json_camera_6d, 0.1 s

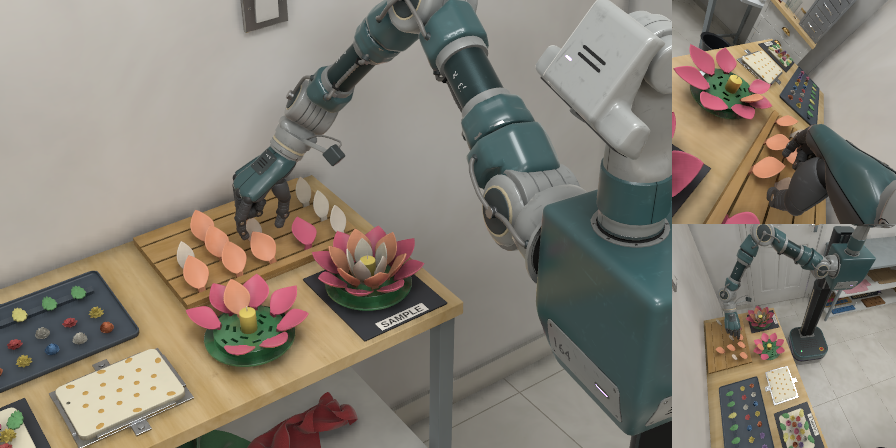R -124 5 1687, -3 78 62, -85 31 -42, 31, tips 15 15 124, 15 79 125, 6 43 74, -10 40 66, -22 39 59. Base. Camera 1035, -5 -82 -57
{"arm": {"position": [-0.124, 0.005, 1.687], "rotation": [0.522, 0.540, -0.660, -0.853, 0.307, -0.423], "gripper": 0.031, "thumb": [0.015, 0.015, 0.124], "index": [0.015, 0.079, 0.125], "middle": [0.006, 0.043, 0.074], "ring": [-0.010, 0.040, 0.066], "little": [-0.022, 0.039, 0.059]}, "base": [0.000, 0.000, 0.000]}

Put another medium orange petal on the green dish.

{"arm": {"position": [-0.126, 0.010, 1.691], "rotation": [0.522, 0.541, -0.660, -0.853, 0.307, -0.423], "gripper": 0.031, "thumb": [0.015, 0.015, 0.124], "index": [0.015, 0.079, 0.125], "middle": [0.007, 0.043, 0.073], "ring": [-0.010, 0.040, 0.066], "little": [-0.022, 0.039, 0.059]}, "base": [0.000, 0.000, 0.000]}
